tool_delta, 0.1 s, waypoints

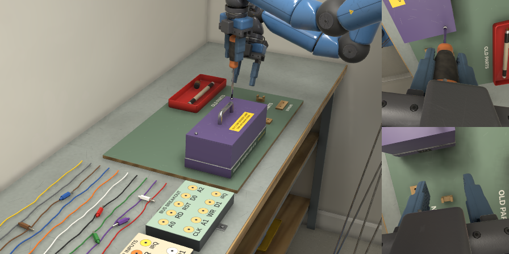R 185 727 1786, -18 90 -39, -91 0 42, 50. L 144 611 1701, 0 100 1, -65 -1 76, 30. Base. Camera 873, 1 45 89, 100 -2 0

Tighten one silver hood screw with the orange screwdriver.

R500501500499501500501 L500500504501498574470 B500500500
